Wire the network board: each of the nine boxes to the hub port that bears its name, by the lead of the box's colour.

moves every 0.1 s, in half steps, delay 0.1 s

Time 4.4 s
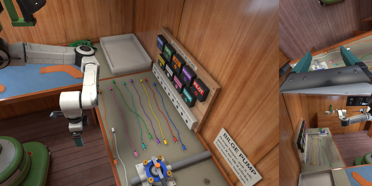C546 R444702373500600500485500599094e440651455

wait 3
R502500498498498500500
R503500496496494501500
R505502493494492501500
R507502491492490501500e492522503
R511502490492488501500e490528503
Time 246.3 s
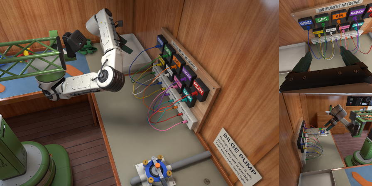C546 R494660495570567525535499406094e479642405

done
